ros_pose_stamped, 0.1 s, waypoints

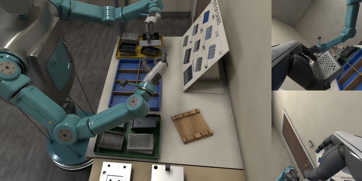R 598 -68 267, -21 98 0, 88 19 43, 36, tips 15 11 124, 15 82 125, 6 43 74. L 569 123 184, 4 -67 -74, 10 74 -67, 39, tips 15 -9 124, 15 -81 125, 6 -45 63. Base. Camera 647 -716 826, -13 63 -76, 99 11 -8
right_pose: {position: {x: 0.5976, y: -0.0682, z: 0.2674}, orientation: {x: -0.310, y: -0.636, z: -0.555, w: 0.439}}
right_gripper: {position: 0.0362}
right_thumb: {thumb_x: 0.0151, thumb_y: 0.0114, thumb_z: 0.1244}
right_index: {index_x: 0.0151, index_y: 0.0820, index_z: 0.1253}
right_middle: {middle_x: 0.0062, middle_y: 0.0431, middle_z: 0.0740}
left_pose: {position: {x: 0.5690, y: 0.1233, z: 0.1841}, orientation: {x: 0.040, y: 0.932, z: -0.359, w: 0.037}}
left_gripper: {position: 0.0388}
left_thumb: {thumb_x: 0.0152, thumb_y: -0.0089, thumb_z: 0.1245}
left_index: {index_x: 0.0154, index_y: -0.0805, index_z: 0.1252}
left_middle: {middle_x: 0.0061, middle_y: -0.0449, middle_z: 0.0628}
base: {forward: 0.0000, left: 0.0000, turn_left: 0.000}

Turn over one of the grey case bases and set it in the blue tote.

right_pose: {position: {x: 0.5965, y: -0.0677, z: 0.2672}, orientation: {x: -0.310, y: -0.636, z: -0.555, w: 0.438}}
right_gripper: {position: 0.0366}
right_thumb: {thumb_x: 0.0151, thumb_y: 0.0112, thumb_z: 0.1244}
right_index: {index_x: 0.0150, index_y: 0.0817, index_z: 0.1253}
right_middle: {middle_x: 0.0062, middle_y: 0.0431, middle_z: 0.0739}
left_pose: {position: {x: 0.5736, y: 0.0765, z: 0.2136}, orientation: {x: -0.001, y: 0.871, z: -0.489, w: 0.052}}
left_gripper: {position: 0.0244}
left_thumb: {thumb_x: 0.0161, thumb_y: -0.0198, thumb_z: 0.1235}
left_index: {index_x: 0.0162, index_y: -0.0706, index_z: 0.1242}
left_middle: {middle_x: 0.0061, middle_y: -0.0450, middle_z: 0.0628}
base: {forward: 0.0002, left: 0.0000, turn_left: 0.000}
